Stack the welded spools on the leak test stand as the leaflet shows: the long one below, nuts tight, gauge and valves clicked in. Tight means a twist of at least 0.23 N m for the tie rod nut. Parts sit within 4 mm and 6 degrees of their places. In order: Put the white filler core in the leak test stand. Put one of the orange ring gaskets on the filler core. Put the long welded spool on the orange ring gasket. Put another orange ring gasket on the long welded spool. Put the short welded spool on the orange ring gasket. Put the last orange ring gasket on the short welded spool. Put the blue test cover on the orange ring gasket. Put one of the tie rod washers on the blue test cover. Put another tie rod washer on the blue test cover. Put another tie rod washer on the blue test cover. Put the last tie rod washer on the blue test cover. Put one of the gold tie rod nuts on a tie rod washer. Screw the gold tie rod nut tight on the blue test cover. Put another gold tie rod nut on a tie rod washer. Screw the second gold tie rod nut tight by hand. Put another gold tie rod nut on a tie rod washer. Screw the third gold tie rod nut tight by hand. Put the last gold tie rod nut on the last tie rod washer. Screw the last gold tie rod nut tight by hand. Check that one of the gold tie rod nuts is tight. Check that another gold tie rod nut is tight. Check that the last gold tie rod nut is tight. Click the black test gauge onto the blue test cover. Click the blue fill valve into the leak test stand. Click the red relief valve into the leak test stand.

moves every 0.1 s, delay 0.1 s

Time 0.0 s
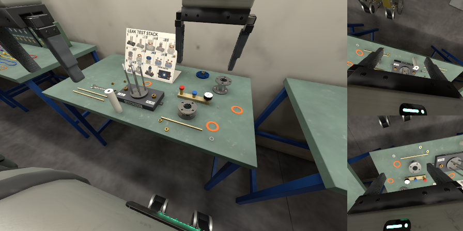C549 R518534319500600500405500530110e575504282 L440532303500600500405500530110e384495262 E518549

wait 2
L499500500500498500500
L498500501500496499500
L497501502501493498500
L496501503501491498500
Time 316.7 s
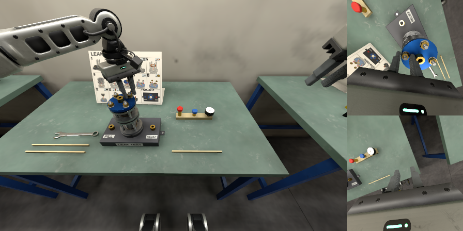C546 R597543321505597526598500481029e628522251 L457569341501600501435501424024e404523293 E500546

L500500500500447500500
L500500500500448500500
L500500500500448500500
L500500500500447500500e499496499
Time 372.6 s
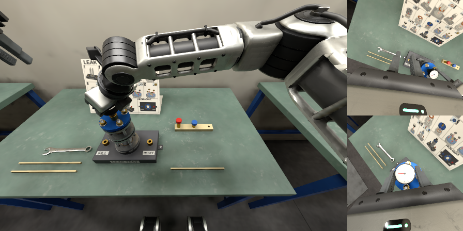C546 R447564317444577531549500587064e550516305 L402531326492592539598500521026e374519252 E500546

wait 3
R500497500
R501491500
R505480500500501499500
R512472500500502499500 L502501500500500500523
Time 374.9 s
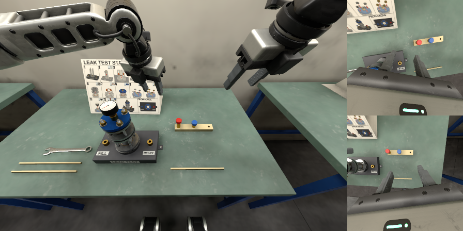C546 R547543319492593536598500522064e616510271 L485564339511595529593500462049e412518296 E500546

R567505500493517499500e519517469 L549541508499513500500
R567506499494517499500e516518471 L547544508499513501500
R565508499494516499500e512516475 L545546508499513501500
R559509499494514500500e509514479 L542547507499513501500
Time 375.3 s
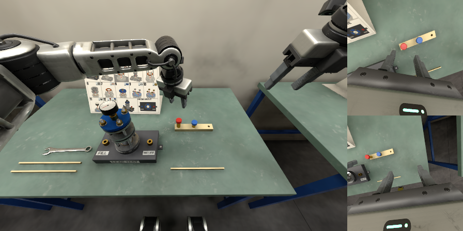C546 R577545319501596528600500496064e625518257 L507582342515596523583500445049e431527304 E500546

R545509500496509500500e506510484 L536547507500511500500
R529507500498505500500 L530542506500508500500
R514503500 L519530504500505500500
L509517503
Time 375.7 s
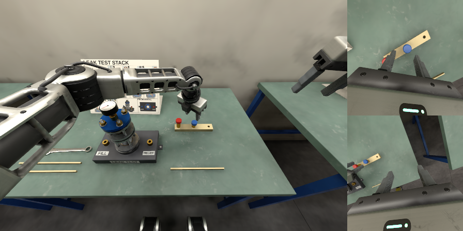C546 R597549319504598521598500481064e628523249 L525604344518597518572499431049e451540305 E500546

L502507503
hold
hold
hold
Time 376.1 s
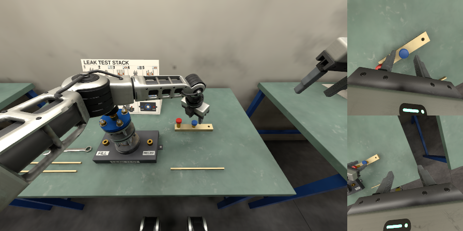C546 R598549319504598521598500481064e628523249 L527607345518597518572500430049e452541305 E500546

hold
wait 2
L499506501
L499512502500500501500
L500517502
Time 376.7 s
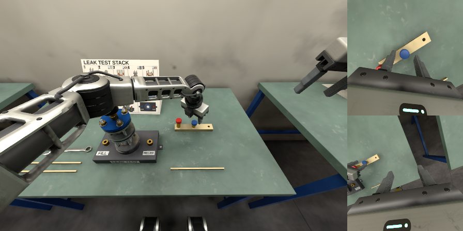C546 R598549319504598521598500481064e628523249 L526608346518597518572500431049e452542305 E500546

L501519501
L500515500
L500508500
L500504500
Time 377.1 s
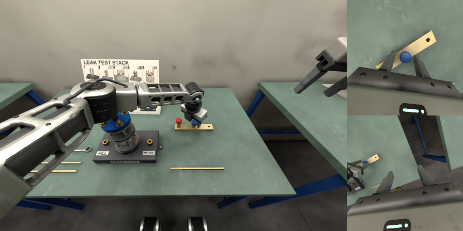C546 R598549319504598521598500481064e628523249 L526615346517597518572500430049e454546304 E500546

hold
hold
L500500500500500500460
L500500500500500500460
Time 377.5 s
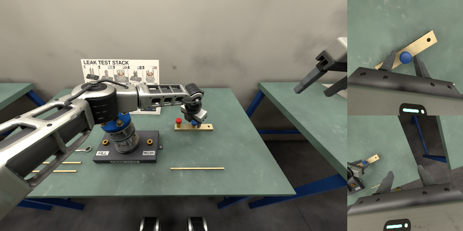C546 R598549319504598521598500481064e628523249 L526616346517597518572500430043e454546304 E500546

L500500500500500500471
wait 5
L500495500
L500488501
L499479505
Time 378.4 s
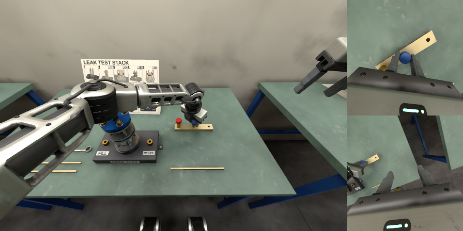C546 R598549319504598521598500481064e628523249 L526614346518597518572500430029e454546304 E500546

L496472511
L491466522
L482464531
L470465531
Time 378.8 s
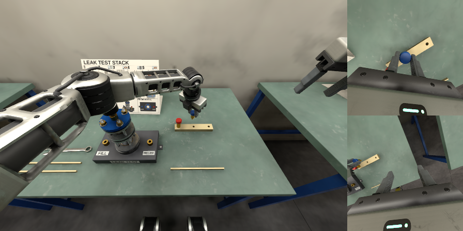C546 R598549319504598521598500481064e628523249 L523601353518597518572500430029e453540305 E500546

L460468528
L452471521
L446475514
L442479508
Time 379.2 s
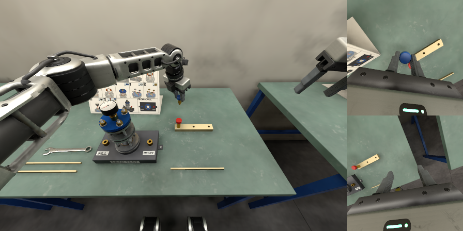C546 R598549319504598521598500481064e628523249 L504588364518597519572500430029e443533306 E500546

L441481503
L441484499
L440487495500500500500
L439489492
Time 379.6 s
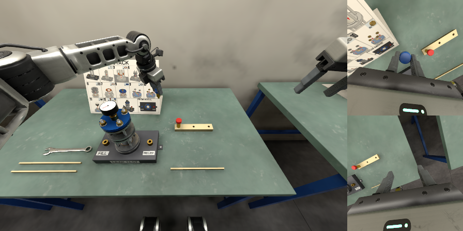C546 R598549319504598521598500481064e628523249 L478580365518597519572500430029e422530302 E500546

L439492488
L441495484
L442497480
L444501476
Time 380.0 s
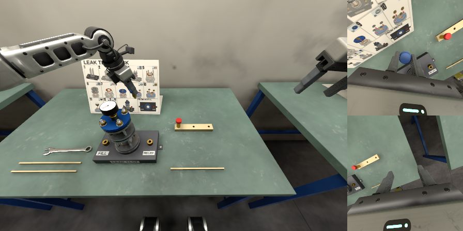C546 R598549319504598521598500481064e628523249 L448577357518596519572501430029e397529288 E500546

L446505471e463501463
L451510465e464501457
L458514460
L470521455
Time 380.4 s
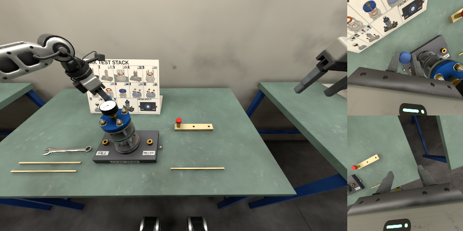C546 R598549319504598521598500481064e628523249 L428580344518596519572501430029e384530274 E500546

L482526452
L495529453
L505530458
L508529470
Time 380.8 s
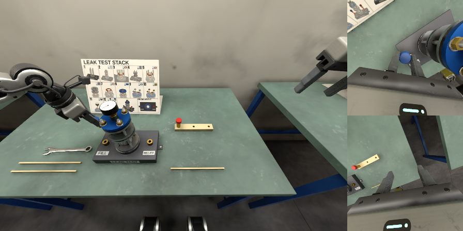C546 R598549319504598521598500481064e628523249 L423591324518597519572501430029e374533254 E500546

L506525483
L503518493
L501511498
hold
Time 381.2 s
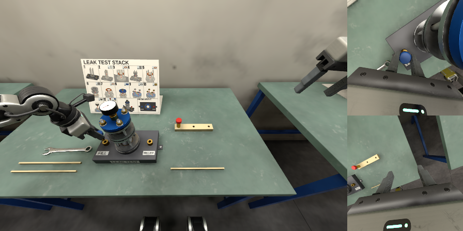C546 R598549319504598521598500481064e628523249 L425601317518597519572500430029e373535249 E500546

L500501500
hold
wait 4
L500500500500500499500
L500502500
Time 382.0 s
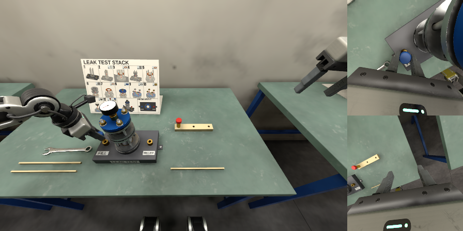C546 R598549319504598521598500481064e628523249 L425602317518596519572500430029e373535250 E500546

L500504500
L500505500
L500505500
L500505500
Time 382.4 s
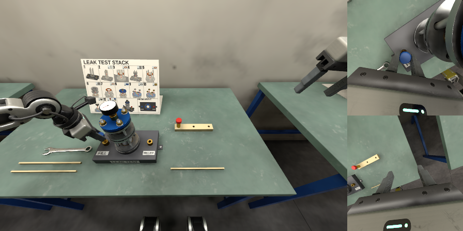C546 R598549319504598521598500481064e628523249 L425604317519596519572500430029e373535250 E500546

L500505500
L500506500
L500507500
L500507500
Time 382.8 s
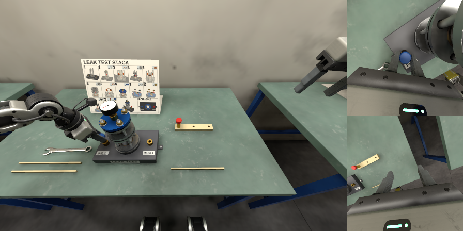C546 R598549319504598521598500481064e628523249 L425606317519596519572500430029e373536250 E500546

L500507500
L500508500
L500509500
hold
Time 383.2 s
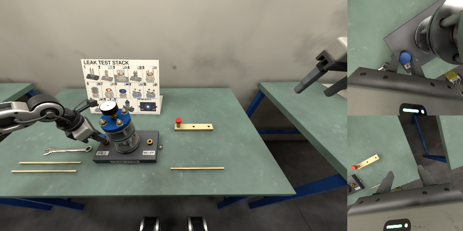C546 R598549319504598521598500481064e628523249 L425607317519596519572500430029e373536250 E500546

hold
L500500501
hold
hold
hold
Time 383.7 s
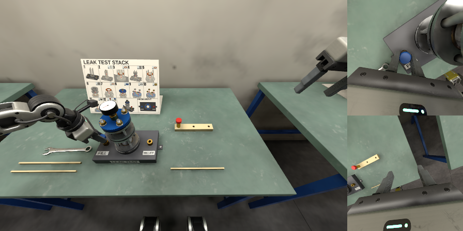C546 R598549319504598521598500481064e628523249 L425607317519596519572500430029e373536250 E500546

L500500500
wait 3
L500500500500500500514
L500500500500500500513
hold
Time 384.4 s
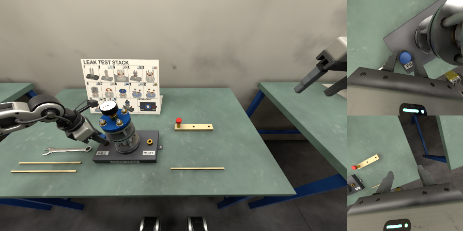C546 R598549319504598521598500481064e628523249 L425607317519596519572500430043e373536250 E500546

hold
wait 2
R490504503501499500485 L500498500
R478508507502497499500 L500493500
R462514512503493499500 L499482500
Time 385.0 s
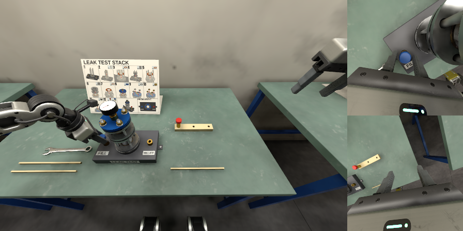C546 R595550320504597522598500482050e628523250 L425606317519596519572500430042e373536250 E500546

R450520516504489500500 L497471500500497500500
R443524518505488500500 L492461501499490500500
R441526518506487500500e485494533 L487454501499482501500
R441529518506486500500e482495535 L481449501499474501500
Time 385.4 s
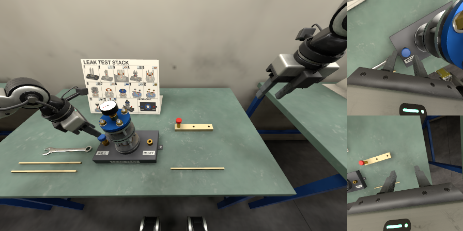C546 R569561328500595530600500501049e622520264 L421589317515597521581500442042e372533246 E500546

R442530518506486500500 L477447501498469501500
R442532518506486501500 L475446502498466501500
R443533518506486502500 L474447502498466501500
R444534518506486502500 L474450501498469500500
